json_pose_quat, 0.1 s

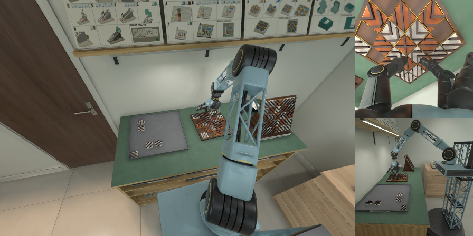R 731 -300 100, 2 -1 -100, 76 66 0, 30, tips 0 -28 176, 30 125 157, 0 25 178, -30 124 157. Base. Head -14 47. Camera 18 183 920, 66 -17 -73, -24 -97 0
{"arm": {"position": [0.731, -0.300, 0.100], "rotation": [0.010, 0.415, 0.910, -0.002], "gripper": 0.030, "thumb": [0.000, -0.028, 0.176], "index": [0.030, 0.125, 0.157], "middle": [0.000, 0.025, 0.178], "ring": [-0.030, 0.124, 0.157]}, "base": [0.000, 0.000, 0.000], "head": [-0.247, 0.821]}

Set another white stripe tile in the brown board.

{"arm": {"position": [0.716, -0.243, 0.100], "rotation": [0.005, 0.429, 0.904, -0.004]}}
